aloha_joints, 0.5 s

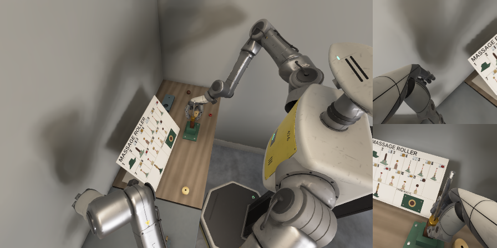R joints 69 75 -118 124 -13 -32 136, 511 -222 148, -3 36 -93, 100 7 0, 32, tips 15 27 134, 26 75 135, 7 75 136, -11 44 71. L joints 23 53 -2 126 47 -98 36, 582 398 340, 0 0 -100, -100 0 0, 104, tips 9 10 133, 25 -112 135, 7 -113 135, -11 -113 131. Torso joints 841. Base. Camera 304 431 982, 21 -56 -80, -92 -40 4
[0.398, 0.928, -0.041, 2.205, 0.827, -1.703, 0.620, 1.00, 0.009, 0.010, 0.133, 0.025, -0.112, 0.135, 0.007, -0.113, 0.135, -0.011, -0.113, 0.131, 1.201, 1.308, -2.064, 2.156, -0.230, -0.554, 2.378, 0.31, 0.015, 0.027, 0.134, 0.026, 0.075, 0.135, 0.007, 0.075, 0.136, -0.011, 0.044, 0.071, 0.841, 0.000, 0.000, 0.000]

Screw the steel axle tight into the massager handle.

[0.398, 0.928, -0.041, 2.206, 0.828, -1.704, 0.621, 1.00, 0.009, 0.010, 0.133, 0.025, -0.112, 0.135, 0.007, -0.113, 0.135, -0.011, -0.113, 0.131, 1.203, 1.327, -2.024, 2.027, -0.301, -0.203, 2.240, 0.31, 0.015, 0.027, 0.134, 0.026, 0.075, 0.135, 0.007, 0.074, 0.136, -0.011, 0.044, 0.071, 0.841, 0.000, 0.000, 0.000]
